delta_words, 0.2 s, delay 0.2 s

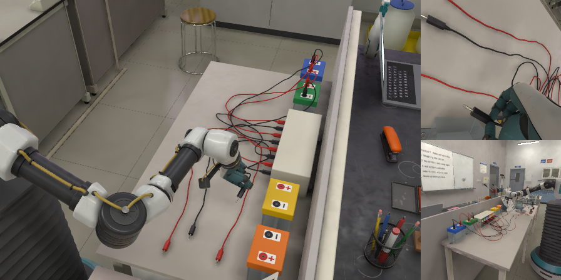R 112 906 787, 70 70 -12, -46 58 67, 0, tips 18 37 106, 19 54 107, 6 45 63, -10 43 56, -22 41 51. Base. Camera 1019, 0 67 74, 100 0 0

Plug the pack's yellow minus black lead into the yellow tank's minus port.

R right 34 up 32 away 6 tipaway 6 cw 13 tipright 11t500504498i501496498m500500501r500500500l500500500 B500500500
